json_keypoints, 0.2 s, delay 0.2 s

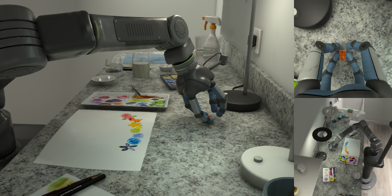R 609 108 20, 48 15 -87, -38 -86 -35, 25, tips 0 -20 145, 21 0 145, 1 21 145, -22 -1 145. Camera 502 -658 322, -8 94 -32, 100 9 -1
{"arm": {"points": [551.5, 90.0, 123.8, 617.1, 127.3, 27.8, 600.2, 88.6, 11.8], "thumb": [0.0, -20.1, 145.0], "index": [20.6, 0.0, 144.8], "middle": [1.2, 21.1, 145.1], "ring": [-21.8, -1.2, 145.1]}}

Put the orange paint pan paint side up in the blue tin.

{"arm": {"points": [551.2, 90.4, 148.8, 617.0, 127.6, 52.9, 600.0, 89.0, 36.9], "thumb": [0.0, -22.2, 146.5], "index": [22.2, 0.0, 147.0], "middle": [0.0, 22.0, 147.1], "ring": [-22.7, 0.0, 147.0]}}
